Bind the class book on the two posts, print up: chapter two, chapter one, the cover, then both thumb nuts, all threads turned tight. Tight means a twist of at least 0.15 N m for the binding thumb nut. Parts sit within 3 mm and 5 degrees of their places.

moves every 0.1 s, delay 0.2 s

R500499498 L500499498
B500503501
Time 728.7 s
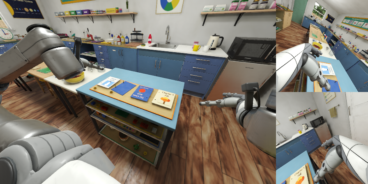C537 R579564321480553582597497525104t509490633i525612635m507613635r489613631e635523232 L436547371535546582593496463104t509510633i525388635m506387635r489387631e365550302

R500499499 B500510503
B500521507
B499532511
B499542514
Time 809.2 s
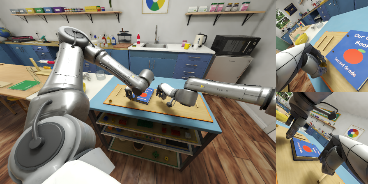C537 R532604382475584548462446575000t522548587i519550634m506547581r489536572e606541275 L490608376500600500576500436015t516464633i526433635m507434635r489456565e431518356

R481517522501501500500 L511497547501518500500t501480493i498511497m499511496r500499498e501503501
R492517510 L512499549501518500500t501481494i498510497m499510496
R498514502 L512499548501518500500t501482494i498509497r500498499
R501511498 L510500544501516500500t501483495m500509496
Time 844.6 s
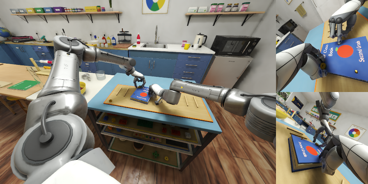C536 R522613395475583550463445575000t522548587i518555635m506547581r489536572e588550286 L502611418499600499406499466030t515473634i526427635m507426635r489457571e423522355

L501500497501476500500e499494497
L501500497501477500500e488513500
L500501499501476499500e486521502
L500500500501468499500
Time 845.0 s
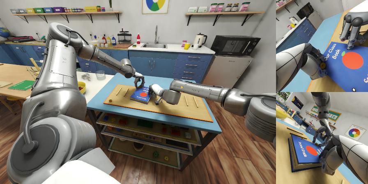C536 R522613395475583550463444575000t522548587i518555635m506547581r489536572e588550286 L502611418499600499422499437030t515473634i526427635m507426635r489457571e423517353

L501500500500457500500
L502499500500450500500
L502499499501448500500
L500500499501447500500e541497514
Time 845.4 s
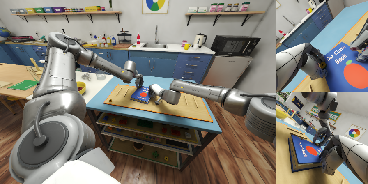C536 R522613395475583550463445575000t522548587i518555635m506547581r489536572e589550286 L502611418500600499468499405030t515473634i526427635m507426635r489457571e423524355

L500500499500448501500
L501499500499448501500
L501500499499448501500e554501511
L501500499499448502500
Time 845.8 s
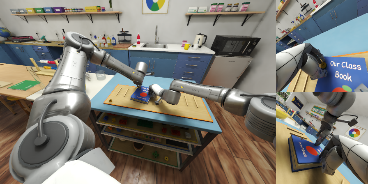C536 R522613395475583550463445575000t522548587i518555635m506547581r489536572e588550286 L502611418501600500543500410030t515473634i526427635m507426635r489457571e440523361

L501499499499448502500
L501500498499447501500e552508504
L501501498499447501500
L502499499500448501500
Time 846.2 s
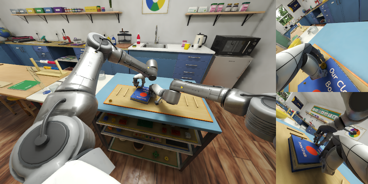C536 R522613395475583550463445575000t522548587i518555635m506547581r489536572e588550286 L501611418501600500593499464030t515473634i526427635m507426635r489457571e459525363

L500500498499449500500e541519501
L501500498499463500500e534511497
hold
L501498499
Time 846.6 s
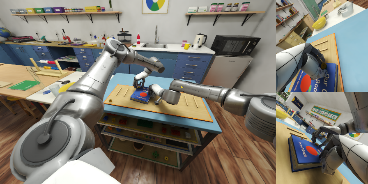C537 R521613394475583550463445575000t522548587i518555635m506547581r489536572e588550286 L501611418500600501596500530030t515473634i526427635m507426635r489457571e471530364

L500499499499500500500
hold
L501500499500500500500
hold
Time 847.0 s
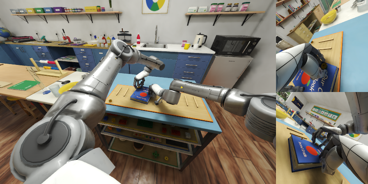C537 R521613394475583550463445575000t522548587i518555635m506547581r489536572e588550286 L502611418500600500590500543030t515473634i526427635m507426635r489457571e476531363

hold
L500500501500501500500t501496500i500503500m500504500
L500500502500502500500t501493500i500506500m500507500
L500500502500503500500t501496500i500509500m500505500
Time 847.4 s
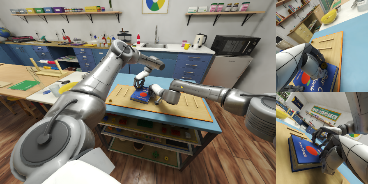C537 R521613394475583550463445575000t522548587i518555635m506547581r489536572e588550286 L502611418500600500590500543030t515472634i526427635m507426635r489457571e476531363

L500500500500505500500t501496500i500504500m500505500
L500500499500508500500t500498500i499500500m500501500
L500500499500511500500t502482494i498507497m500508496r500499498
L500500500500525500500t504468486i497515494m499515492r500500497
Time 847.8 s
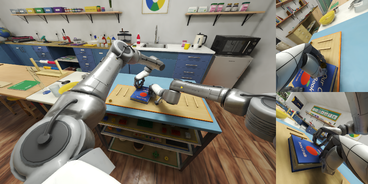C537 R521613394475583550463444575000t522548587i518555635m506547581r489536572e588550286 L502611419500600500593500538019t516468634i526433636m506432636r489457571e475530363

L500500500500542500500t505461481i497519492m499519490r500500497
L499499500501553500500t504463482r500500497e467478497
L499499499501556500500t504464482i498520492r500500497
L499499499500556499500t504464482m500517492r500500497
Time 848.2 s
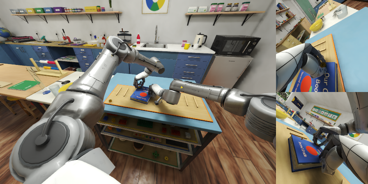C537 R521613394475583550463444575000t522548587i518555635m506547581r489536572e588550286 L502611419499600500600500493014t516464633i525433635m505434634r489457568e465524362

L499500500499556499500t504464482r500499497
L499499500500557500500t503465483i496519493r500499497e444502494
L499499499501556500500t503466484i496517493r500499497
L499499499500541499500t502468485m502516492r500499497
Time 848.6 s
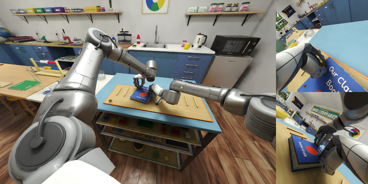C536 R521613395475583550463444575000t522548587i518555636m506547581r489536572e588550286 L502611419500600499564500423013t516463633i527434634m504435634r489456564e445520361

L499499500500519499500t502469486m502514493
Lt501471487i496520492m502513494r500499499
L501499500500502499500t501471487r500499499
Lt501471487
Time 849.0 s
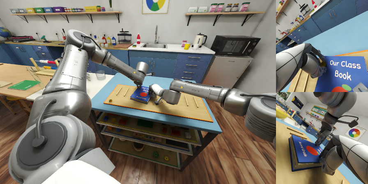C537 R522613395475583550463445575000t522548587i518555636m506547581r489536572e588550286 L502611418499600500523500403012t517462633i526432635m504436634r489455561e435522359

Lt501474489i497519493m501512494
L501499500500500500500t500488496i499509498m501505498
L501498500500499500500t500501500i501500500m500499500
Li500499500
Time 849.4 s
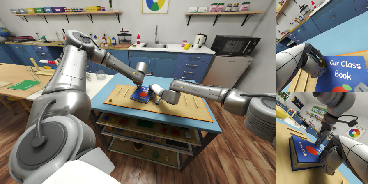C537 R522613395475583550463445575000t522548587i518555636m506547581r489536572e588550286 L502611418500600500523500403013t517463633i526431635m504436634r489454560e434522359

L501498500500500500500m500499500
L501499500500499500500t500500499i499500500m500499500
L502499501t500501500i500499500m500497500
L501499501500499500500t499506500i500495499m500493500r500501502
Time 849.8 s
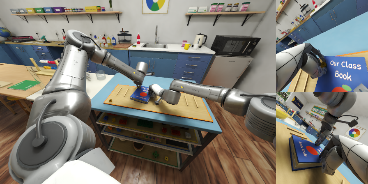C537 R522613394475583550463445575000t522548587i518555636m506547581r489536572e588550286 L502611418500600500525500403017t516465633i526429636m504435634r489454560e435521359

L501499501500498500500t499507501m502491501r500501506
L500499500500495500500i500497500m502492501r500501507
L500500500500492500500i500501501m502498501r500501506
L500500500500490500500r500501505
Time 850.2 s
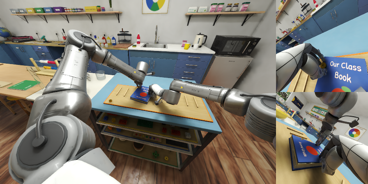C537 R522613394475583550463445575000t522548587i518555636m506547581r489536572e588550286 L502611419500600500527500404029t515471633i526425635m505427635r489455564e436521359

L500500500500490500500r500501504
L500499500500491500500m501501500
L500499500500492500500
L500500499500495500500
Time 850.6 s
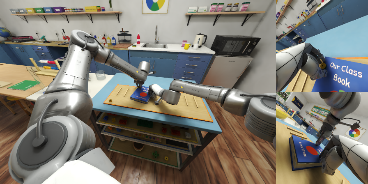C537 R521613394475583550463445575000t522548587i518555636m506547581r489536572e588550286 L502611419500600500540500409030t515473634i526426636m506426636r489456571e439522360

hold
hold
L501500500i500502500m500502500
L501501501t500497501i500506500m500505500
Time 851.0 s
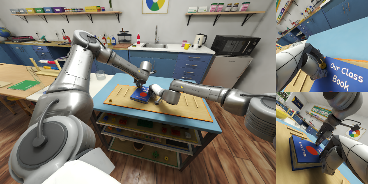C537 R522613394475583550463445575000t522548587i518555636m506547581r489536572e588550286 L502611419500600500546500411030t515473634i526426636m507427636r489456571e440522360

Lt501494501i500507500m500506500
Lt501491500i500507499m500506499
Lt501494500i500507500m500506500
L500500499500501500500t500498499i500502499m500502499e504498500
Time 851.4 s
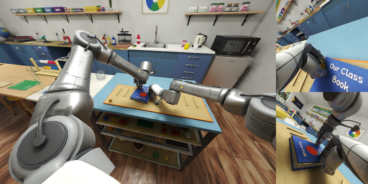C537 R522613394475583550463445575000t522548587i518555636m506547581r489536572e588550286 L502611419500600500546500411020t515468635i526433636m507432636r489456571e441522360

Lt502483494i498508497m499509496r500500499
L501500499500501500500t503469488i497513495m499514493r500500497
L500500499500502500500t505461482i496519492m499520490
L500499499500503500500t505461482m499520490r500500497
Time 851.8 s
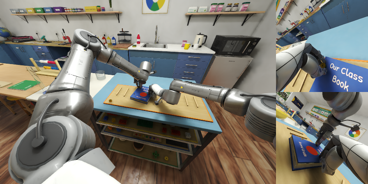C537 R521613394475583550463445575000t522548587i518555636m506547581r489536572e588550286 L502611419500600500545500411015t516466634i526435635m506433635r489456570e441521360

L500499500500504500500t504464484r500500497
L500499500500508500500t504463483m499521490r500500497
L499499499500524500500t504464483m500519491r500500497
L499499499500538500500t502471488i498514495m501515493r500499497
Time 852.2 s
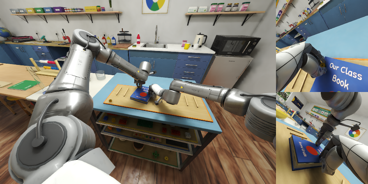C537 R521613394475583550463445575000t522548587i518555636m506547581r489536572e588550286 L503611419500600500540500408014t516465634i525436635m505433635r489456566e440521360

L499499499500529500500t502469487i498515495m501516493r500499497
L499499500500512500500t503466485i497517494m501518492r500499497
Lt503463483i496518492m500519490
Lt503465484i497517493r500499498
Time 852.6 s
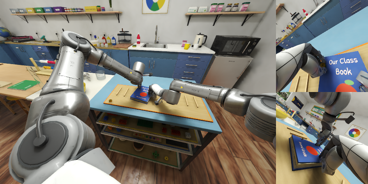C537 R522613394475583550463445575000t522548587i518555636m506547581r489536572e588550286 L503611419500600500502500400014t516465634i526436635m506433636r489455562e430523357

L500499500500501499500t502467485i498516493m499518491r500498499
L499499499500506500500t501474490i498511496m498515494e498498499
L500500499500512500500t501474490
L500500500500516500500t501471488i497512495m500515492
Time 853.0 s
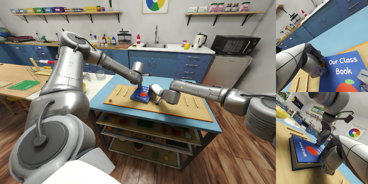C537 R522613394475583550463445575000t522548587i518555636m506547581r489536572e588550286 L502611419500600500498500400014t516465634i527437635m506433635r489453560e429522357

L499500500500516500500t502468486i497515494m500517491e485509497
L499499500500516500500t502467486
L499499500500515500500t502465484i497516493m499518491
L499499500500510499500t502464484i497517493m500518491
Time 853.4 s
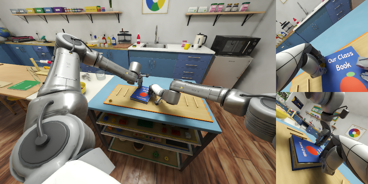C537 R522613394475583550463445575000t522548587i518556636m506547581r489536572e588550286 L502611419500600500476500403014t516465634i526436635m505434635r489453560e423524356

Lt502464483m500519491
L499499500500501500500t502464483
Lt502464483m501518491
L500500500500503500500t502465484
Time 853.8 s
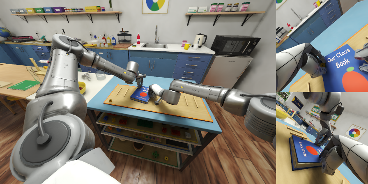C537 R522613394475583550463445575000t522548587i518556636m506547581r489536572e588550286 L502611419500600500468500405013t516465634i526436635m504435635r489453560e422525355

L500500500500520500500t501465485m501517492
L499500499500534500500t501465484i496517493m500516492
L499500500500527500500t501468487i496515494m500515493
Lt500469487i497517494
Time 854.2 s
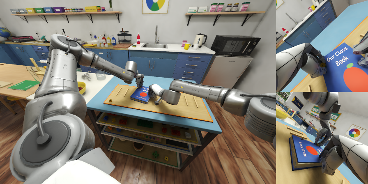C537 R522613394475583550463445575000t522548587i518556636m506547581r489536572e588550286 L502612419500600500445500416014t516465634i526435635m505435635r489453560e419525354

L500499500500503500500t501468486i497519493
Lt501467485m501516492
L500500500t500467486i496519492
L500500499500503500500t500468486
L500500499500512500500t500468486e507493501
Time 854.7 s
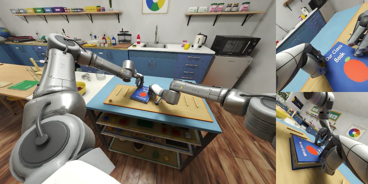C537 R521613394475583550463445575000t522548587i518556636m506547581r489536572e588550286 L502611419500600500438500422014t516464634i526435636m506434635r489453560e419524353

L499500499499523501500t500468486m500516492
L499500500500528501500t500467485e510495503
L501500498500523500500t500467485i496521491m500516492
L501500497500512500500t500467485i496522491m500513493
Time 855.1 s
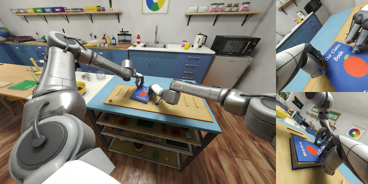C537 R522613394475583550463445575000t522548587i518556636m506547581r489536572e588550286 L502611420500600500423500436014t516464634i526433636m506436635r489453560e421521353

Lt500467486i496523491
Lt500467485i496524490m500513493
Lt499467485
L502500497t499482494i498512496m500507497
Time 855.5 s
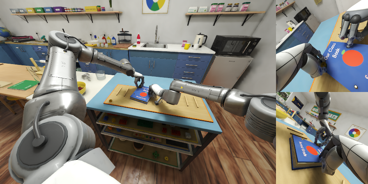C537 R522613394475583550463445575000t522548587i518556636m506547581r489536572e589550286 L502611420500600500415501447013t516464633i527433636m505437634r489453560e421522354

L502500497500501501500t500501500i499500500m501500500
L502500497500500500500i499499500m500499500
L502500497500499500500i500499500
L502497497500499501500t500500499m500499500
L502493497i500499500m501498500
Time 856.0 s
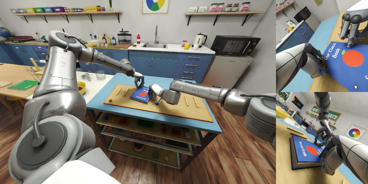C537 R522613394475583550463445575000t522548587i518556636m506547581r489536572e589550286 L502611420501600500416501446017t516466634i526431636m505436635r489453560e421522353

L502488497500500500500t499504500i500496500m501494500
L502483497t499508500i499493499m501489499r500502505
L499484496t499507501i499495499m501491500
L494492494i499498500m501496501r500501506
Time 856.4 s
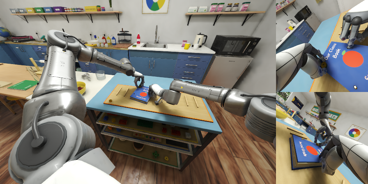C537 R522613394475583550463445575000t522548587i518556636m506547581r489536572e589550286 L502608419500600500416500445023t516468633i526427636m506431635r489453560e420521352

L485497490500499500500i500501500r500501506
L475499483500498500500
L465499476500497500500r500501504
L460498472r500501502
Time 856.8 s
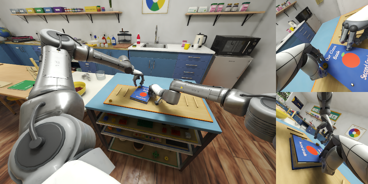C537 R521613394475583550463445575000t522548587i518556636m506547581r489536572e588550286 L497605416500600500417501444033t515474634i526424635m507425636r489456569e412521348

L458498471499498500500
L457499470499497501500
L457500470499497501500
L457501471499497500500
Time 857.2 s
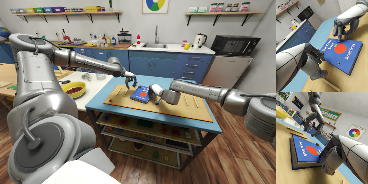C537 R522613394475583550463445575000t522548587i518556636m506547581r489536572e588550286 L481604405501600501419501441033t515474634i526424635m507425636r489457571e394525335

L457503471499497500500
L457503471500497500500
L459503472500497501500
L462504474e478514461
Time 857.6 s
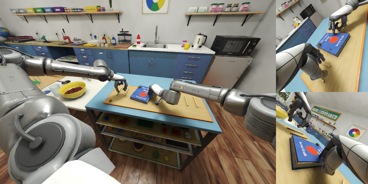C536 R522613395475583550463445575000t522548587i518556636m506547581r489536572e589550286 L462605393501600501422501438033t515474634i526424635m507425636r489457571e378531317

L471503480499498500500
L481502487
L489501493
L496500497
